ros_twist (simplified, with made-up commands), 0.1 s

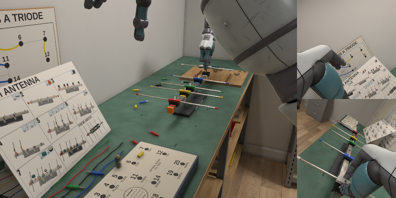R 647 -331 140, -3 7 -100, 3 100 7, 1, tips 22 43 153, 24 72 155, 9 56 79. L 625 547 453, 42 -7 -91, -89 16 -42, 119, tips 21 14 152, 30 -130 154, 6 -130 154. Base. Camera 286 1056 498, 42 -83 -37, -89 -45 0

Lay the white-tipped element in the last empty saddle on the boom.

right_twist: {linear: {x: 0.000, y: 0.000, z: 0.000}, angular: {x: 0.00, y: 0.00, z: 0.00}}
right_gripper: {position: 0.000}
right_thumb: {thumb_x: 0.000, thumb_y: 0.000, thumb_z: 0.000}
right_index: {index_x: 0.000, index_y: 0.000, index_z: 0.000}
right_middle: {middle_x: 0.000, middle_y: 0.000, middle_z: 0.000}
left_twist: {linear: {x: 0.000, y: 0.000, z: 0.000}, angular: {x: 0.00, y: 0.00, z: 0.00}}
left_gripper: {position: 0.119}
left_thumb: {thumb_x: 0.000, thumb_y: 0.000, thumb_z: 0.000}
left_index: {index_x: 0.000, index_y: 0.000, index_z: 0.000}
left_middle: {middle_x: 0.000, middle_y: 0.000, middle_z: 0.000}
cmd_vel: {linear: {x: 0.000, y: 0.000}, angular: {z: 0.00}}
